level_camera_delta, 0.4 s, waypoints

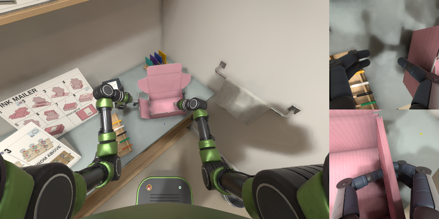R 128 788 552, 8 75 66, 99 -14 4, 2, tips 0 -8 125, 12 11 130, -12 11 130. L -230 726 480, -4 97 24, 99 -1 17, 58, tips 0 38 136, 12 -37 137, -12 -37 137. Base. Head 0 58. Camera 800, 0 85 53, 100 0 0

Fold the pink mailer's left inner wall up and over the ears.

R499504499500500500498t500511494i500484489m500483490 L563483509503500479501t500501500i500500500m500500500 B500500500
